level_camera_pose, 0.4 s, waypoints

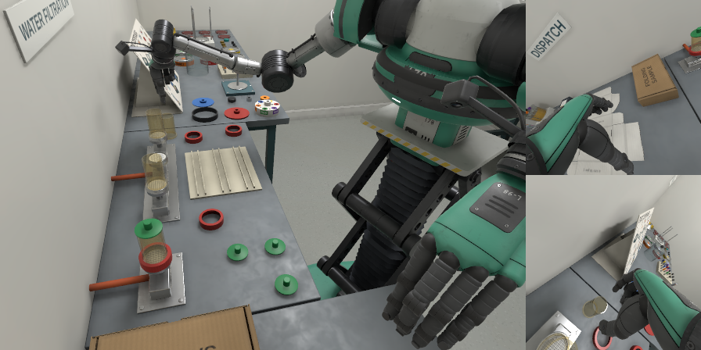R -306 419 969, 0 100 -1, -41 1 91, 38, tips 15 11 125, 15 83 125, 7 43 74, -10 40 66, -21 39 60. L 190 298 207, -1 100 -1, 82 1 57, 96, tips 15 12 123, 21 -106 124, 4 -106 125, -13 -107 122, -28 -104 102. Camera 585, 2 60 80, 100 -3 0
R423605492500600499459501591038t500500500i500500500m500500500r500500500l500500500 L548574302499600499582501557096t500500500i500500500m500500500r500500500l500500500

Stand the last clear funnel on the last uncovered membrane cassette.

R423617498500600500488500599038 L548575302
